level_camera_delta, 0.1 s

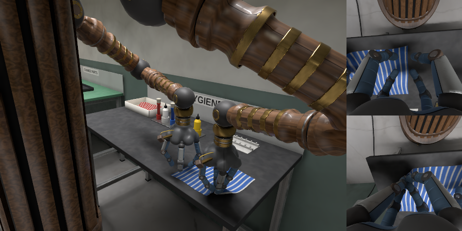R 170 489 621, 0 100 0, 9 0 100, 0, tips 0 0 179, 16 4 174, 3 10 169, -8 9 183. L 44 482 772, 0 100 0, -100 0 9, 55, tips 0 38 179, 37 0 179, 0 -37 179, -37 0 179. Base. Camera 529, 1 33 94, 100 -2 0

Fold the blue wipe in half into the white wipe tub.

R499500500500500500500t500532477i468495476m497481486r551491459 L500500500500500500501t500500500i500500500m500500500r500500500 B500500500
